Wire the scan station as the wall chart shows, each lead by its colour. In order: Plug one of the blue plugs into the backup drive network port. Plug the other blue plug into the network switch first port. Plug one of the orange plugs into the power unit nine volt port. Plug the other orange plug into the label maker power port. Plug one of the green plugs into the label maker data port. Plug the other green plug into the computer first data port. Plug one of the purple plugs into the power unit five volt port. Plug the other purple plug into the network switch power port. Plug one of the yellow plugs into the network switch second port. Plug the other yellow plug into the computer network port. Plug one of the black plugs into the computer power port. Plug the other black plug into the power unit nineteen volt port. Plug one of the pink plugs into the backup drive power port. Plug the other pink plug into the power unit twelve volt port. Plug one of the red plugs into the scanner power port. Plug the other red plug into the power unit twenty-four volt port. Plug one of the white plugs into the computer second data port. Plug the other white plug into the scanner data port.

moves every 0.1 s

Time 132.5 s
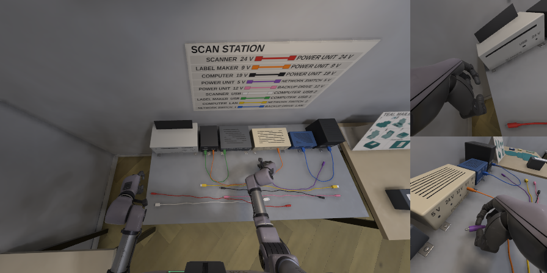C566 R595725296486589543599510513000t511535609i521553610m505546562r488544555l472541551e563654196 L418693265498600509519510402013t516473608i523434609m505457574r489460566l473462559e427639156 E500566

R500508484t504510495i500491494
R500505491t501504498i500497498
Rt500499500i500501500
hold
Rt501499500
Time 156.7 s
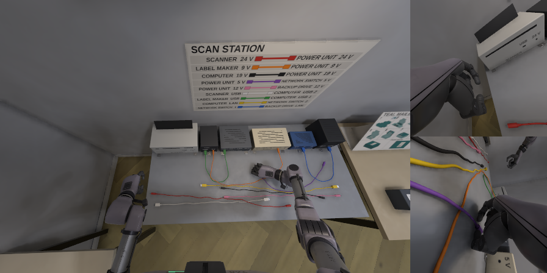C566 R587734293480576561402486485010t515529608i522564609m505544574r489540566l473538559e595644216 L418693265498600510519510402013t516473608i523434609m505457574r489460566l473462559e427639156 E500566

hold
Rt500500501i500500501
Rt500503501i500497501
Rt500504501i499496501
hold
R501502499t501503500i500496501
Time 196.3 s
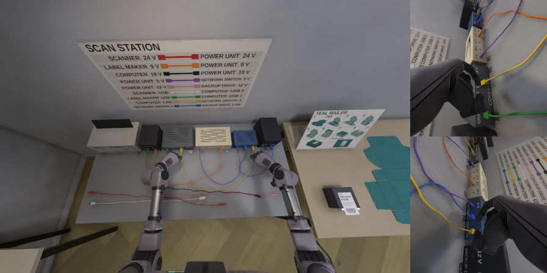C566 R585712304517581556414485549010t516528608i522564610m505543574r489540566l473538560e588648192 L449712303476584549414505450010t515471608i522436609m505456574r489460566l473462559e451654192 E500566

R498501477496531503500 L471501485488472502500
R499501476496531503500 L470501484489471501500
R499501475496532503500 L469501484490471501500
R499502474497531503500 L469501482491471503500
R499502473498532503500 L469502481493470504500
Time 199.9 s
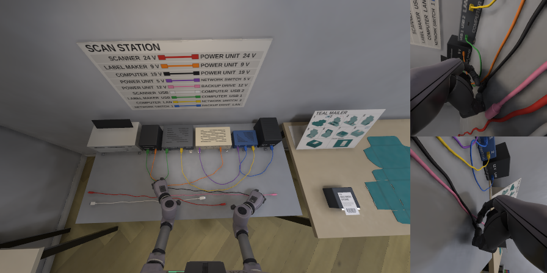C566 R583733244562577485538487591002t516534607i522559608m505543573r489540565l473537559e548647166 L425734263436577506508514401007t515469608i522439609m505456574r489460566l473463559e452649173 E500566

R498501502r500500501 L510503499i500497502
R496502502t500499501 L512504498
R496504500 L512504497
R499504500 L511504497
R501503499 L509504497
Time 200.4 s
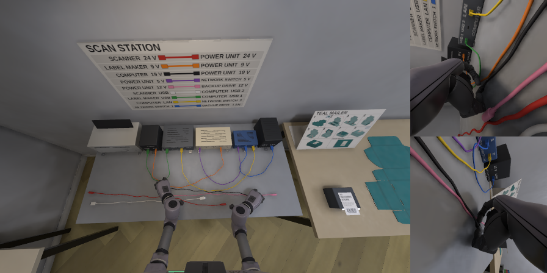C566 R582734244562577485538486591005t515531608i522560609m505543574r489540566l473537559e547647168 L430734263436576506508515401008t515470608i522437610m505456574r489460566l473463559e455649173 E500566

hold
Ri500501501
Rt500502500i500500501 Lt500498500i500501500
Rt500505500i499496501 Lt500494500i499505500
Lt500495500
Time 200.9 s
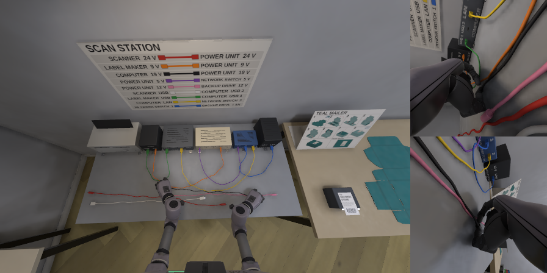C566 R582734245562577485538486591004t515533608i522560609m505543574r489540566l473537559e547647168 L430734263436576506508515401007t515469608i522437610m505456574r489460566l473463559e455649173 E500566

Rt500504500i499496501 Li500499500
Rt501503498i500496498 Li500498500
Rt502513493i499487492m500500498r500500498l500500498 Lt500498500
Rt504522486i498479485m500500497r500500497 Lt500498500
Rt505524485i498477484m500500497r500500497l500500497 L502504497t500497500
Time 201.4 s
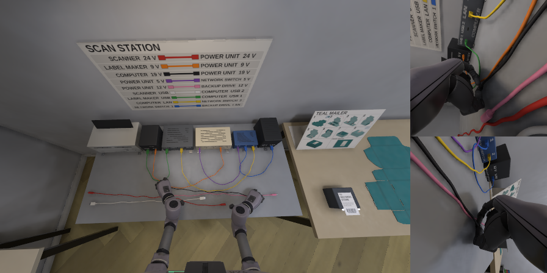C566 R582734245562577486538486591000t514537608i522557609m505543572r489540564l473537558e547647168 L430734263436577506508515401002t515464608i522437609m505456574r489460566l473463559e455649173 E500566

Rm500500497r500500497 Lt500497500
Ri498477483m500500497r500500497l500500498
R501503497t507524484m500500497r500500497l500500498 Lt500498500
Rm500500497r500500497l500500498 Lt500498500
Lt500498500
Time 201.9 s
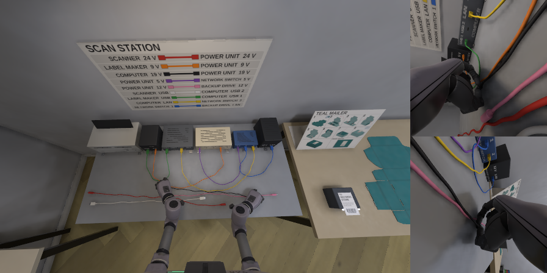C566 R582734245562577486538486591000t512537608i522557610m505544567r489540559l473537555e547647168 L430734263436577506508515401000t515460608i522437609m505456574r489460566l473463559e455649173 E500566

Rt508524485m500500497r500501497l500501498 Lt500497500
Lt501497498i500505499
Lt502488492i499514493m500500497r500500498l500499498
Ri498476482m500501498r500501499l500501498 Lt504480485i498522487r500500497l500500497
Lt505478484i498523485m500500497r500500497
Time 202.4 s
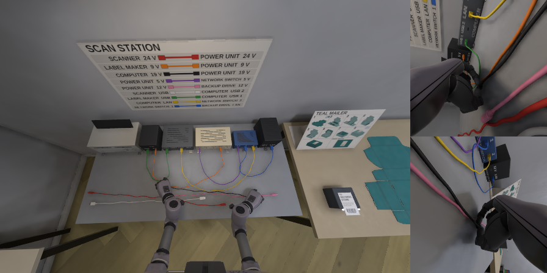C566 R582734245562577486538486591000t511538608i522557610m505544564r488542556l473539552e547647168 L430734263436577506508515401000t515458608i522437609m505456572r489460564l473462557e455649173 E500566

Lm500500497r500500497l500500498
Lm500500497r500500497l500500498
Lm500500497r500500497l500500498
Lm500500497r500500497l500500498
hold
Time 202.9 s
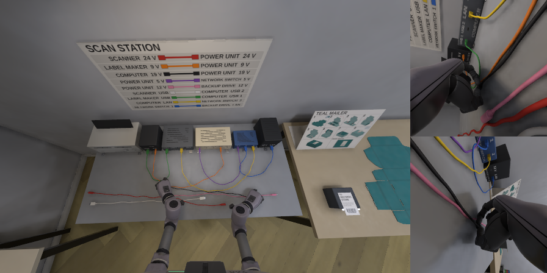C566 R582734245562577486538486591000t511538608i522557610m505545563r488542556l472539551e547647168 L430734263436577506508515401000t515458607i522437609m505456567r489460559l473463554e455649173 E500566

R501500499500500500500 Lm500500497r500499498l500499498
hold
hold
Rt508525484i498476481r500501500l500501500 Lm500499498r500499499l500499499
R501500499500500500500
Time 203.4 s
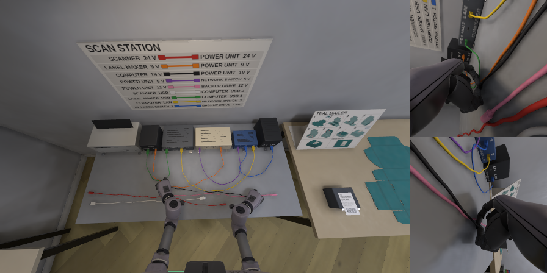C566 R582734245562577486538486591000t511538608i522557610m505545563r488542556l472539551e547647168 L430734263436577506508515401000t515458607i522437609m505456564r488459557l473461552e455649173 E500566

hold
Lr500499499l500499499
hold
Rt512522486i498478482
Rt511519489i498481486m500500501r500499501l500500501
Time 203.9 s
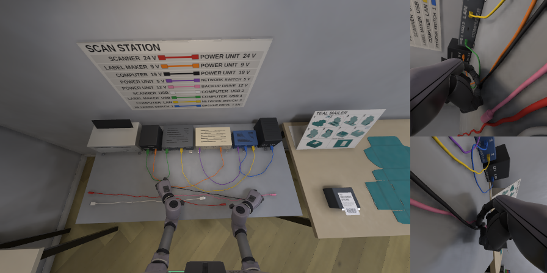C566 R582734245562577486539486591000t505542606i521552608m505545563r488543556l472540551e547647168 L430734263436577506508515401000t515458607i522437609m505455563r488457556l472460551e455649173 E500566

Rt509508496i500494494m500499505r500498504l500499504
Rt511493502i501510502m500499509r500500506l501498506
Rt507485504i502520509m500501507r500498508l500499505
Rt507484503i502520508m500500506r500498506l500499504
Rt504491502i501512504l500499503
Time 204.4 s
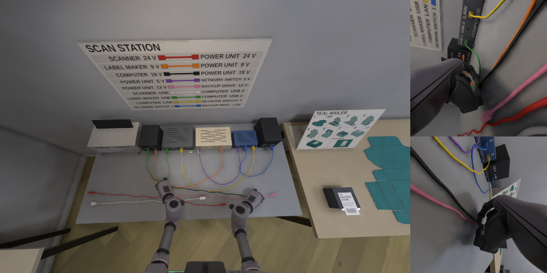C566 R582734245562577486539486591004t514533608i522559608m505544572r489540565l473538558e547647168 L430734263436577506508515401000t515458607i522437609m505455563r488457556l472460551e455649173 E500566

Rt502497500i501509503
Rt501501500
R503502498t500501500
R506503496499500500500i500503502
R507503495
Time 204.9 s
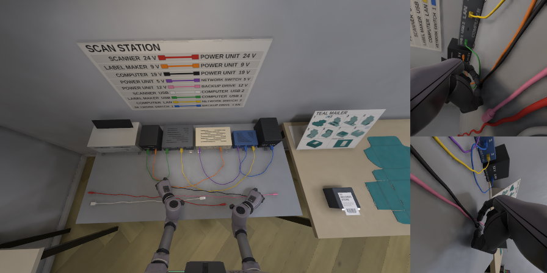C566 R582734245562577486538486591009t516530609i523565609m505543574r489540566l473537560e547647167 L430734263436577506508515401000t515458607i522437609m505455563r488457556l472460551e455649173 E500566

R506504496i500504503
Rt500503500i500498501
Rt500504500i500496501
hold
Rt500502500i500502501
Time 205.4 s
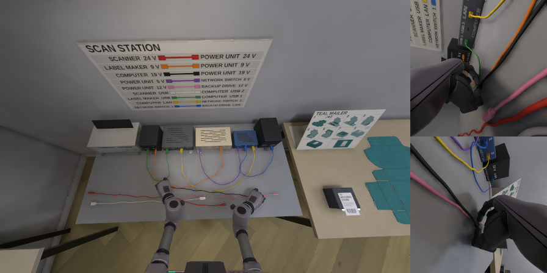C566 R583734245562577486538485591004t516534609i522563608m505543574r489540566l473537560e548647167 L430734263436577506508515401000t515458607i522437609m505455563r488457556l472460551e455649173 E500566

Rt499502500
hold
Rt500503500
Rt500503500i500502502
Rt500503500
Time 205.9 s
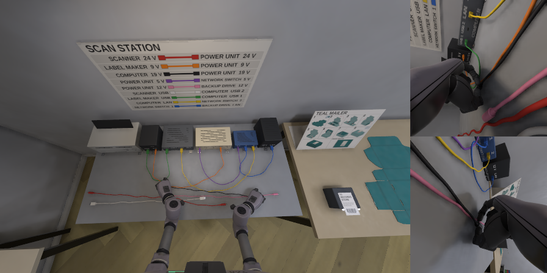C566 R583734245562577486538486591001t515537609i523564608m505543574r489540566l473537560e548647167 L430734263436577506508515401000t515458607i522437609m505455563r488457556l472460551e455649173 E500566

Rt500502500
Rt500502500
Rt500503500
hold
Rt500503500
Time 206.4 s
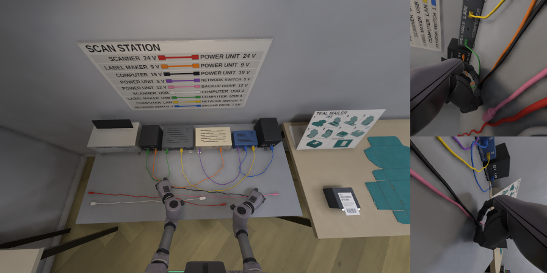C566 R583734244562577486538486591000t515541609i523565608m505543574r489540566l473537560e548647167 L430734263436577506508515401000t515458607i522437609m505455563r488457556l472460551e455649173 E500566

Rt500503500
Rt500504500
Rt501504497i500496500
Rt503514490i499487495m500500497r500501498l500500498
Rt505522483i498479489r500500497
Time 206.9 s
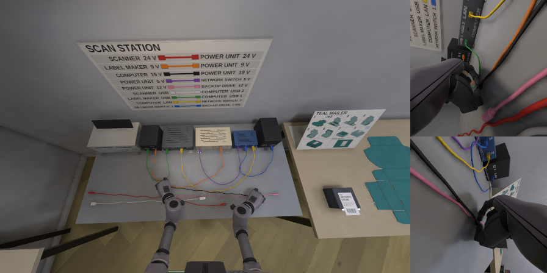C566 R583734244562577486538486591000t515543608i523564608m505543573r489540565l473537559e548647167 L430734263436577506508515401000t515458607i522437609m505455563r488457556l472460551e455649173 E500566

Rt505523483i498478488m500500497r500500497l500500497
Rm500500497r500500497
Rm500500497r500500497l500500498
Rm500500497r500500497l500500498
Rm500500497r500501497l500500498
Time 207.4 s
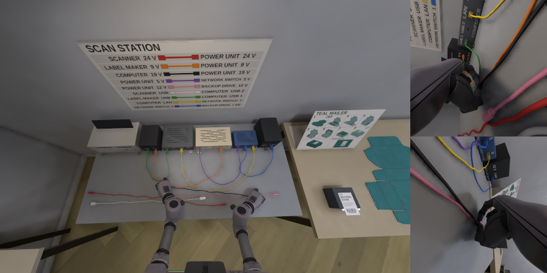C566 R583734245562577486538486591000t514544608i523564608m505544567r489540559l473537555e548647167 L430734263436577506508515401000t515458607i522437609m505455563r488457556l472460551e455649173 E500566

hold
R502501496m500500497r500501498l500501498 L502503496
R502499496 L501500497
R502495497m500501498r500501498l500501498 L501495497
R501490499 L501491498
R500486501t505520486i498481490m500501498r500501499l500501498 L500487500t504480486i498522486
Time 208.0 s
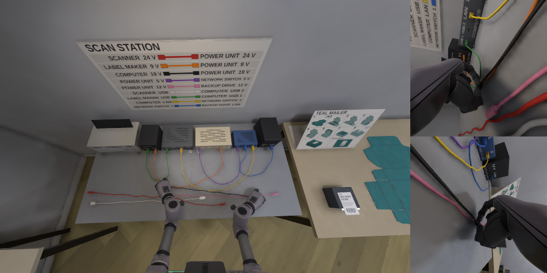C566 R584732244562577485538486591000t514543608i522564609m505544564r488542556l473538552e548646166 L431732262436577506508514401000t515458607i522437610m505455563r488457556l472460551e456648171 E500566

R500486501t505515490i499485493m500501497r500501498 L499486501t504484490i499518489m500499499r500499499l500499499
R500490500t504511493i499489495 L500490500t503489493i499513492m500499498r500499498
Rm500500499r500501499l500501499 L500495499t503491495i499512494r500499499
R500499500t503511493m500500501r500500501 Lm500501500
Li499511494m500500501r500500501l500500501
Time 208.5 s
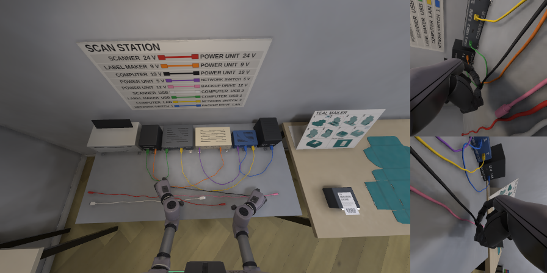C566 R583728244562577485538486591000t514543609i522564609m505545561r488543555l472540550e546645163 L431727262436577505508513401000t515459608i522438610m505455561r488456555l472459550e457647169 E500566

hold
hold
hold
R501494505498498501500
R502487511496497503500
R503484523492495506500
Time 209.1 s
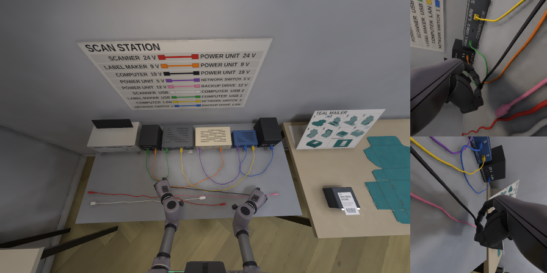C566 R584725246561578485537490592000t514543609i522564609m505545562r488543556l472540550e546645163 L431728262436577505508513401000t515459608i522438610m505454562r488456555l472459551e457647169 E500566

R502487533488492508500t503514491i499487493l500500501
R497489542487486511500t504516489i499485491
R490492542487481513500t504518487i498482489
R483495535489477514500t505520485i498480488
R478497529492475513500t506522483i498478486 L499500500
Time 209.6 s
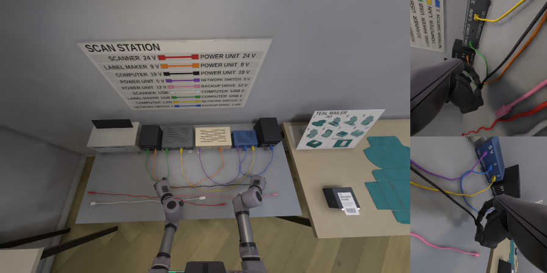C566 R582721262551584481515512598000t514543608i522564609m505545562r488543556l472540551e545649174 L431728262436577505508513401000t515459608i522438610m505454562r488456555l472459551e457647169 E500566

R474498523495473513500t506523482i498477485 L491498500
R471499518497473511500t507523482 L481495500499500500500
R468498513499472510500 L468491502496498501500t502490493r500501500
R467498508501472509500 L461487506493496502500t502488493i499512494
R467497506504471509500 L464485514485495503500t503486491i499514492
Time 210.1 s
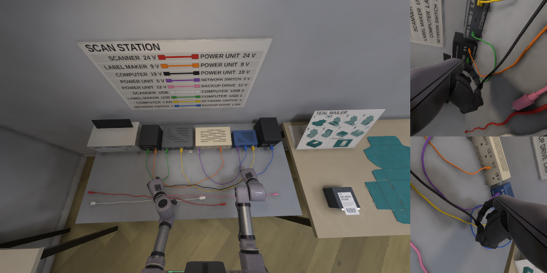C566 R567720273539592497466517592000t512544608i522564609m505545562r488543556l472540551e543650177 L421725263436576502509510401000t515459608i522438610m505454562r488457555l472459551e452648169 E500566

R468497506505472508500 L475486518478496503500t504484490i499516490
R472497513507473506500 L495490517477505497500t504481488i498519488
R475497522509472504500 L508494511480515491500t505479486i499521486
R477497531511473503500 L517496504485523488500t505477483i498523484
R480498537512474502500 L522497502490526488500
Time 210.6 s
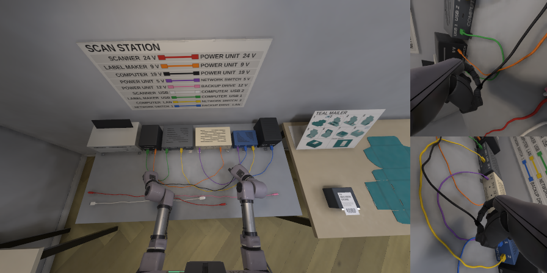C566 R550718284523593528422501562000t513544608i522564609m505545562r488543556l472540551e545651181 L416720268439578484493475404000t514458608i522438610m505454562r488457555l472459551e453651178 E500566

R483497544513474502500 L527497502495527489500
R484498547514475503500 L530497502498528489500t507477484
R488498544513478503500 L532496505502528490500
R490499539512482503500 L535496510505529491500
R493499532510486503500 L540496521508529492500
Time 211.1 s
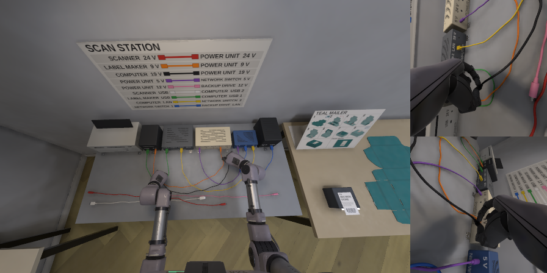C566 R541716307503584555404487525000t513544608i522564609m505545562r488543556l472540551e554655201 L432719272452587510444478420000t511457607i522438610m505454562r488457555l472459551e456649174 E500566

R496499523506491502500 L543497532509528493500
R499500513503495501500 L547496541511527493500
Rt507522483i498479486 L546497545512525492500
Rt507518488i499483490m500500499r500501499l500501499 L545497546512523491500
Rt506513491i499487493 L543498547511522491500
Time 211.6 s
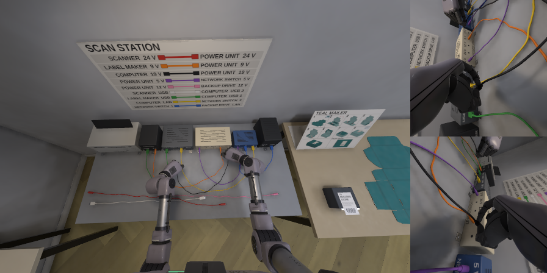C566 R540716314497580560403484516000t513544608i522564609m505545562r488543555l472540551e557654207 L456717293475586544412499452000t511457607i522438610m505454562r488457555l472459551e459652186 E500566

Rt505511493i499489494 L540497545510519492500t510478483
L533498539509515493500
Rm500500501r500499501 L526499529507511494500
L517500521504508495500
L509500511502505497500
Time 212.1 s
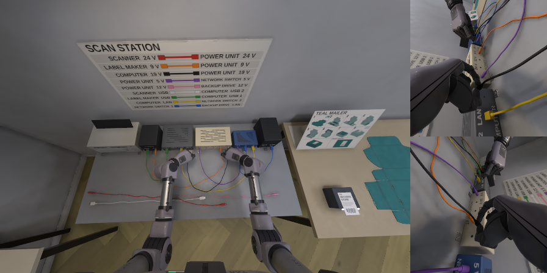C566 R540716314497580560403484516000t514543609i522563609m505545562r488543555l472541550e557655207 L473715311497580560404515476000t512458608i522438610m505454562r488457555l472459551e458654203 E500566

Lt509479485i498522485
Lt508483488i499518488m500500499r500499499l500500499
Lt507487492i499514492
Lt506489493i499512494
hold
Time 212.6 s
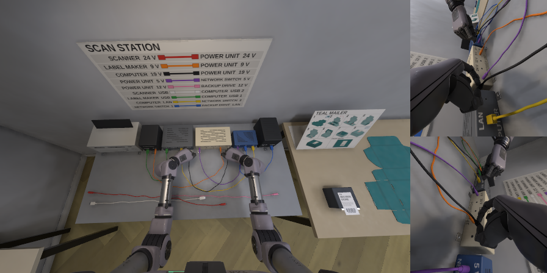C566 R540716313497580560403484516000t514543609i522563609m505545562r488543556l472541550e557655207 L474715312499580560404516478000t514458608i522438610m505454561r488456555l472459550e457654204 E500566

Lm500500501r500500501l500500501
hold
hold
L499507501501501500500
L498514502
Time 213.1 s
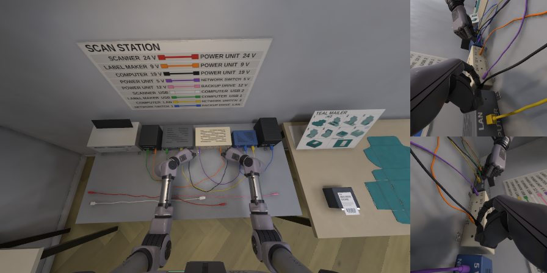C566 R540716313497580560403484516000t514543609i522563609m505545562r488543556l472541550e557655207 L474716312500580561404516478000t515459608i522438610m505454562r488456555l472459551e457654205 E500566

R499500500 L497519503502502500500
R500501500 L497520504503503500500
R501506501500499500500 L497518506503503500500
R503512502500498500500 L497514507502502500500t504486490i499514492r500501500
R504517504499497500500 L499509508501501500500t503488492i499511494
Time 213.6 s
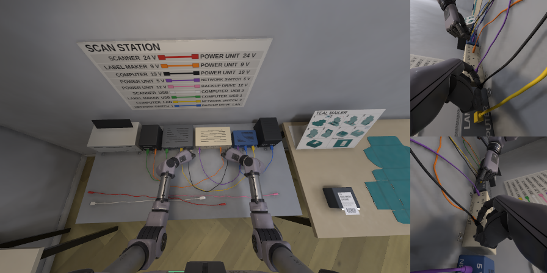C566 R540717314496580560402484515000t514543609i522563609m505545562r488543556l472541550e558654209 L473725315502577563403517482000t515459608i522438610m505454562r488456555l472459551e452654211 E500566

R505517506 L499505507
R504516507499498501500 L500501507
R503512507 L500500506
R502508507499499500500 L500499505
R501504507 L500499505
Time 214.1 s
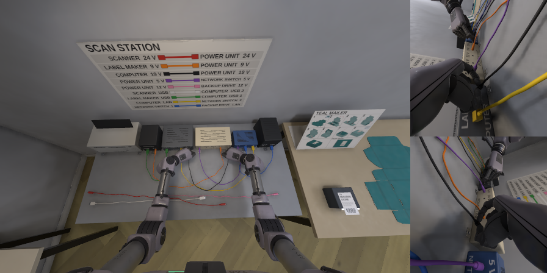C566 R541725317494581558402484512000t514543609i522563609m505545562r488543556l472541550e561653217 L472726318502577564403517483000t515459608i522438610m505454562r488457555l472459551e451654215 E500566

R500501507500499500500 L499499503
R500500506 L500499503
R500499506 L500498502t504486491i499514493
R499499506 Lt505484489i499516491
R499499505 L500498503t505481487i498518489
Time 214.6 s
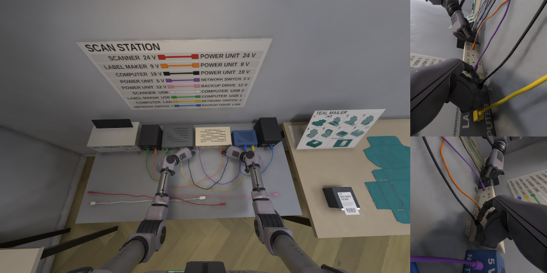C566 R541725320493581558402484511000t514543609i522563609m505545562r488543556l472541550e561653221 L472726319502577564403517483000t515459608i522438610m505454562r488457555l472459551e451653215 E500566

L500498503t506479485i499520487
R500499503 Lt506477482i498522485
L500498504t506476481i498523484
R500499504
Rt503514490i499487493l500499501 L500497505t506476482
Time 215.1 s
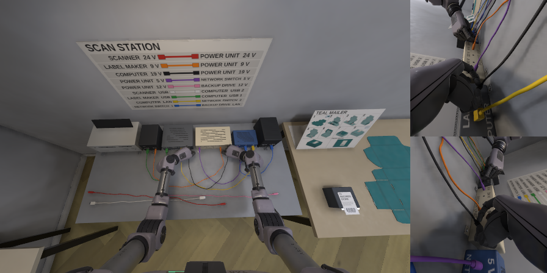C566 R541725321493581558402484511000t514543609i522563609m505545562r488543556l472541550e561652221 L472726319502577564403517483000t515458608i522438610m505454562r488457555l472459551e451653216 E500566

R500499504t503513491i499489494
Rt504516490i499486493
Rt505518487i499484491
Rt505520486i499482490
R500499505t506523483i499479487 L500498506
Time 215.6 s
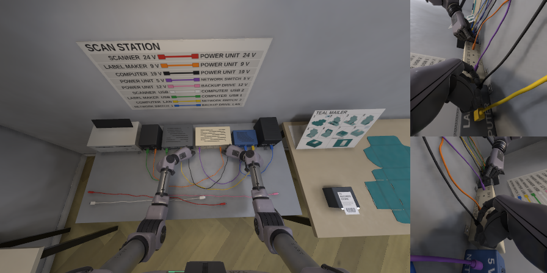C566 R541725321493581558402484511000t514543609i522563609m505545562r488543556l472540551e561652222 L472726319502577563403517483000t515458608i522438610m505454562r488457555l472459551e451653216 E500566

R500497511t506524482i498478486 L500497512
R499496517 L500495518
R499496518 L500494519
R499495517 L500494518
hold
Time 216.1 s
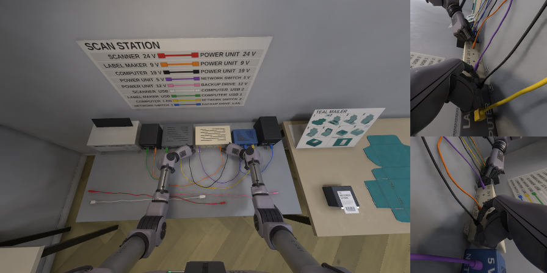C566 R541725323493582557402484511000t514543608i522563609m505545562r488543556l472540551e561651226 L472726321502578563403517483000t516459608i522438610m505454562r488457555l472459551e451653219 E500566

hold
hold
hold
hold
hold
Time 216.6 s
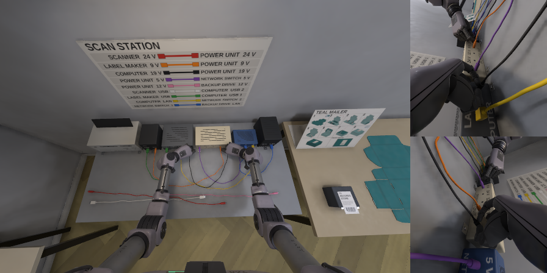C566 R541725324493581558402484511000t514543608i522563609m505545562r488543556l472540551e561651226 L472725322502578563403517483000t516459608i522438610m505454562r488457555l472459551e451653220 E500566

hold
hold
hold
hold
hold
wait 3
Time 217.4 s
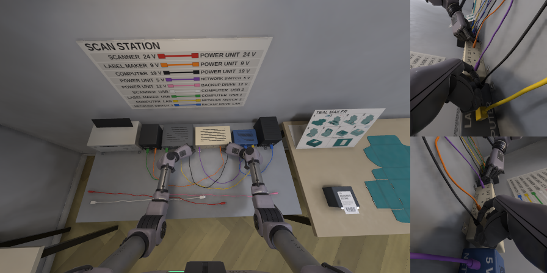C566 R541725324493581558402484511000t514543608i522563609m505545562r488543556l472540551e561651226 L472725322502578563403517483000t515458608i522438609m505454562r488457555l472459551e451653220 E500566

hold
Li498522486
hold
hold
L499495510
L499494511
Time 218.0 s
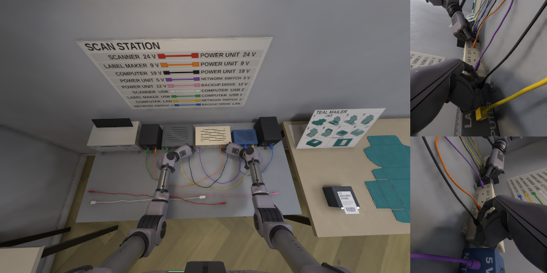C566 R541725324493581558402484511000t514543608i522563609m505545562r488543556l472540551e561651226 L472725322503578563403517483000t515458608i522439609m505454562r488457555l472459551e451653220 E500566

L499494512
L499494513
hold
hold
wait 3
L499495512505500500500
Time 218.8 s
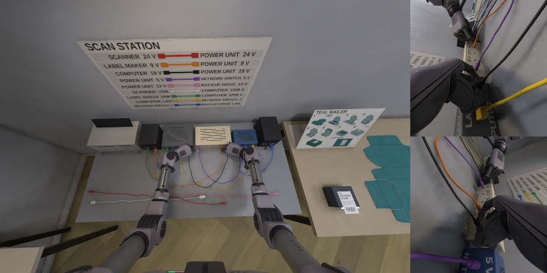C566 R541725324493581558402484511000t514543608i522563609m505545562r488543556l472540551e561651226 L472725322503578563403517483000t515458608i522438610m505454562r488457555l472459551e451652220 E500566

L499495510509500500500
L499496509511500501500
L498496509510500501500
L499495514507500500500
L499494519
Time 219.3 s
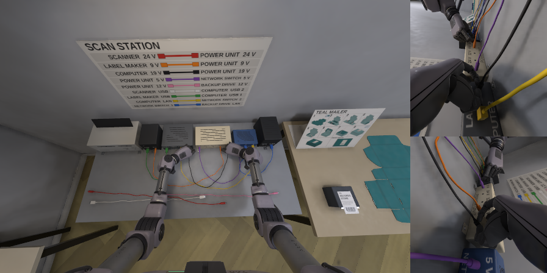C566 R541725324493581558402484511000t514543608i522563609m505545562r488543556l472540551e561651226 L472725323503569572403518486000t515458608i522438610m505454562r488457555l472459551e450653218 E500566

L499493519
L499494515t505477484i498523484
hold
hold
hold
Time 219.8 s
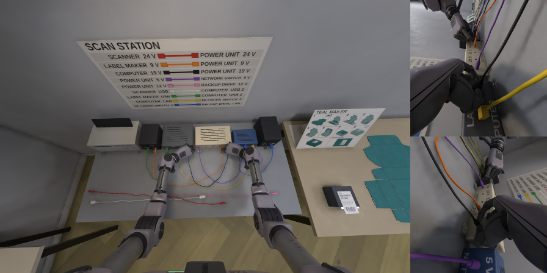C566 R541725324493581558402484511000t514543609i522563609m505545562r488543556l472540551e561651226 L472725324503569572403518486000t515459608i522438610m505454562r488457555l472459551e449653219 E500566

R500497509507501500500
R500497510512501500500
R499496512510500500500
R499494515
hold
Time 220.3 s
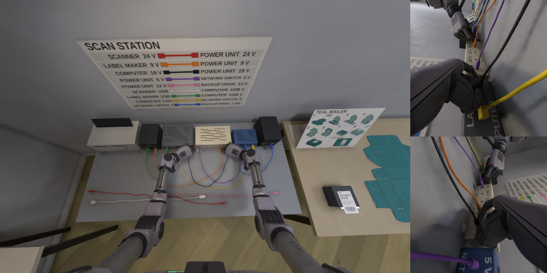C566 R541725324493575566402483509000t514543608i522563609m505545562r488543556l472540551e562651224 L472725324503569572403518486000t515459608i522438610m505454562r488457555l472459551e449653220 E500566

R499495515
hold
hold
R499496511 L499496512
R499498508 L499498508
R499500504 L499499505
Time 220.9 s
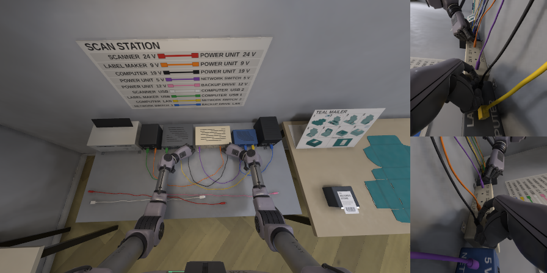C566 R541725324493575566402483509000t514543608i522563609m505545562r488543556l472540551e562652224 L472725324503569573403519486000t515459608i522438610m505454562r488457555l472459551e449653219 E500566

R499501501t504519487i499483491 L499501502t504482488i499518488
Rt501507496i500494497 Lt501493497i499507497
R499501503t500499500i500500501 L499501503t500501500i500500501
Ri500501500 Li500499500
Rt500499500 Lt500502500
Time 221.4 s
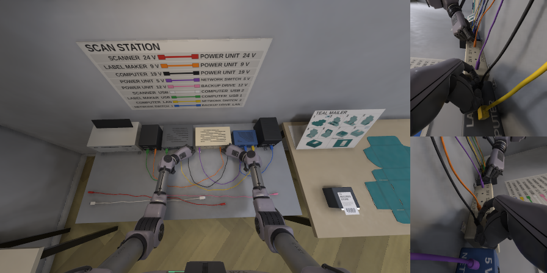C566 R541725324493574567402482509000t514542608i522564609m505545562r488543556l472540551e562652223 L472725323503568573403519486000t515459608i522438610m505454562r488457555l472459551e449653218 E500566

Rt500498500i500502500 L499501503i500498500
R500499500 L499500502t500503500
R500494499 L499495500500500500500
R500488496t500498500m500500501r500500501l500500501 L499488496t500503501
R500482490t501494500i500499500m500499505r500499505l500499504 L500481488i500501500
